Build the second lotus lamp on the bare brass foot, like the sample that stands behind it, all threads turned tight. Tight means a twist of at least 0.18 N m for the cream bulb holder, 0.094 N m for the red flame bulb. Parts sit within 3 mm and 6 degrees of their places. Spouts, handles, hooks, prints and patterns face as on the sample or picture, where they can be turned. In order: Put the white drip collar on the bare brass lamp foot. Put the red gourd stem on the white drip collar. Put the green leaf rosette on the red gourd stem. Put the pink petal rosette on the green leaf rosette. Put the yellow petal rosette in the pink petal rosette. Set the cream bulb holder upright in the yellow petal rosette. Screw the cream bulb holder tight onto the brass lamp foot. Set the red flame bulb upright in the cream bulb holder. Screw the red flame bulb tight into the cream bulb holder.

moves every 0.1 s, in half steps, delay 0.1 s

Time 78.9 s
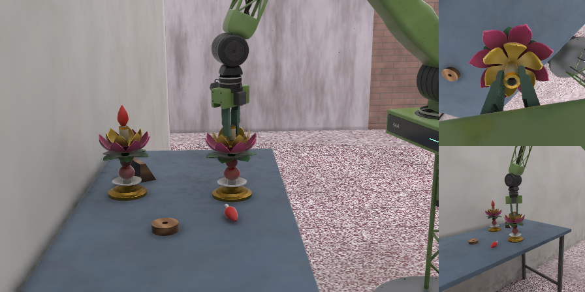C516 R508609635500600500573500568025e564446649

R500506500500580500500
R500506500500580500500
R500506500500580500500
R500506500500580500500
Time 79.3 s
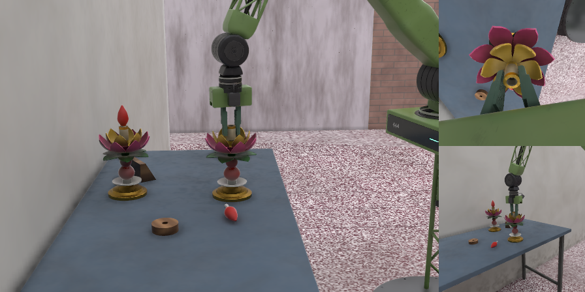C516 R508609635500600500599500516025e564446649

R500506500500578500500
R500506500500578500500
R500506500500580500500
R500506500500580500500
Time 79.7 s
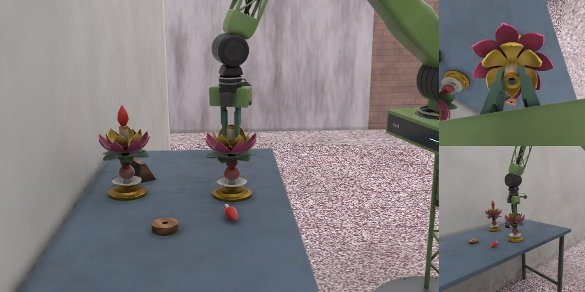C516 R508609635500600500591500458025e564446649

R500506500500580500500
R500506500500576500500
R500504500500560500500
R500500500500542500510
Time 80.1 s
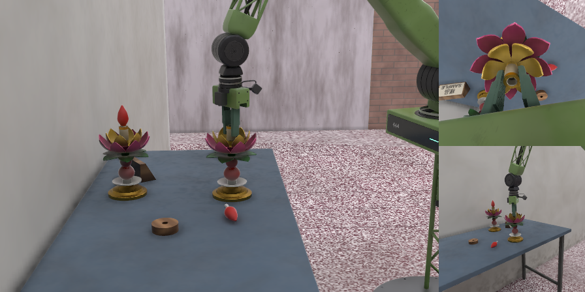C516 R508610635500600500555500416025e564446649

R500500500500524500509
R500500500500510500500
hold
hold
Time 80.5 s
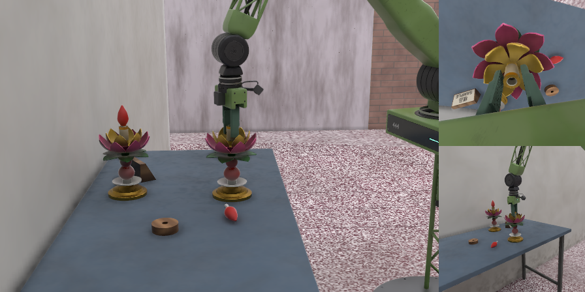C516 R508609635500600500541500409034e564446649

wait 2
R500500500500468500500
R500500500500436500500
R500500500500424500500
R500500500500422500500
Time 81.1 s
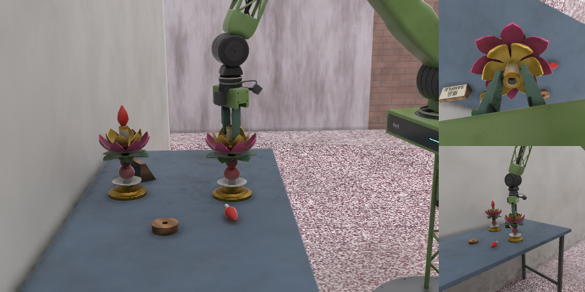C516 R508609635500600500561500421034e564446649

R500500500500422500500
R500500500500422500500
R500500500500424500500
R500500500500424500500
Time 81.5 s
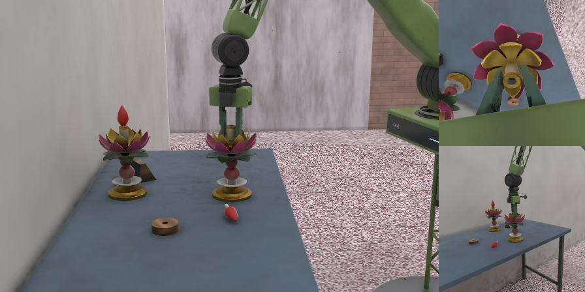C516 R508609635500600500595500469034e564446649

R500500500500422500500
R500500500500422500500
R500500500500422500500
R500502500500422500500
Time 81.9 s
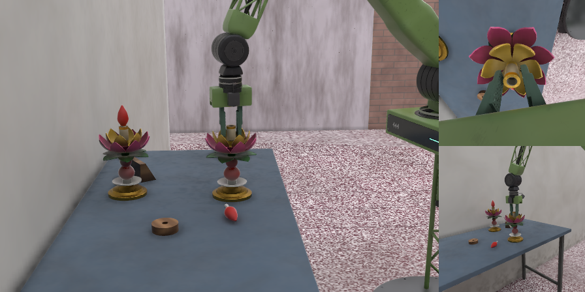C516 R508609635500600500597500526034e564446649

R500502500500424500500
R500500500500424500500
R500498500500422500500
R500500500500422500500
